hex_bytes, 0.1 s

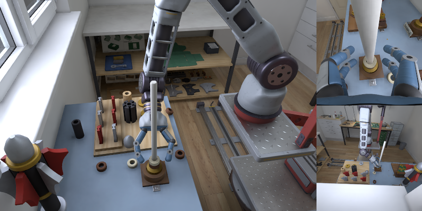R -7 588 458, 5 61 -79, -100 1 -6, 67, tips 18 -42 146, 18 41 146, -18 41 146, -18 -41 146. Base. Camera 686, 0 63 78, 100 -1 0

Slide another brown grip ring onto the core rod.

80280C7E5800800800720800800800800800800800800800800800800800800800
